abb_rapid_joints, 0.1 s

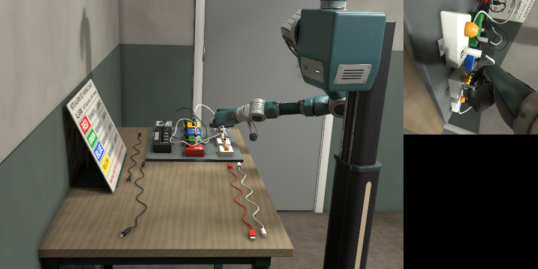R joints -44 8 42 110 -13 -18 -19, 186 -583 43, -1 -86 -51, 100 -3 4, 0, tips 17 35 106, 19 56 108, 7 44 64, -10 43 57, -21 41 52. Torso joints 810. Base. Camera 774 1262 591, -26 -92 -29, -97 26 3
MoveAbsJ [-43.8,7.8,42.2,109.6,-12.7,-17.7,-19.2], vmax, fine, tool0;
g_MoveTo 0.2;
Set_thumb [17.3,35.0,105.9];
Set_index [18.5,56.2,108.1];
Set_middle [6.8,44.3,64.5];
Set_ring [-9.7,42.5,57.2];
Set_little [-21.2,41.2,52.2];
Set_torso [809.8];
Set_base [0.0,0.0,0.0];

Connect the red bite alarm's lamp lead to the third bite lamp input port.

MoveAbsJ [-43.1,7.4,42.1,108.2,-13.2,-16.7,-19.3], vmax, fine, tool0;
g_MoveTo 0.5;
Set_thumb [21.3,60.0,89.9];
Set_index [23.5,34.2,91.9];
Set_middle [6.8,45.2,63.5];
Set_ring [-10.7,42.5,56.2];
Set_little [-21.6,41.6,50.9];
